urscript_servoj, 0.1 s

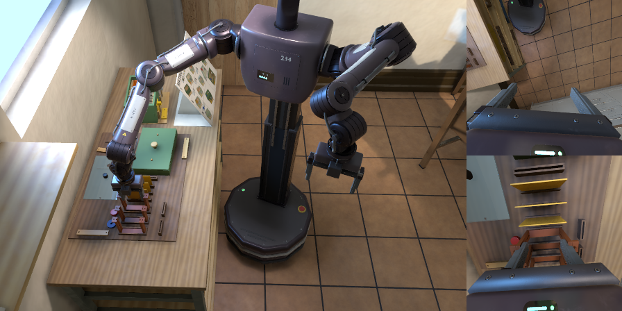R joints 77 40 -110 47 -62 11 81, 570 -416 970, 0 0 -100, -35 94 0, 66. L joints 146 23 -145 74 -84 54 118, 545 286 1406, 0 0 -100, 0 100 0, 110. Torso joints 939. Base. Camera 1208 276 2266, -59 -24 -77, -37 93 -1
servoj([1.3524, 0.7040, -1.9217, 0.8207, -1.0827, 0.1956, 1.4101]) # right
rq_move(102) # right
servoj([2.5440, 0.4086, -2.5393, 1.2910, -1.4698, 0.9352, 2.0534]) # left
rq_move(0) # left
set_torso([0.939])
set_base([0.000, 0.000, 0.0000])

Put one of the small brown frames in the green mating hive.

servoj([1.4248, 0.7635, -1.9008, 0.9201, -1.1553, 0.1660, 1.4236]) # right
rq_move(93) # right
servoj([2.5449, 0.4106, -2.5380, 1.2942, -1.4693, 0.9334, 2.0552]) # left
set_base([0.000, 0.000, -0.0001])
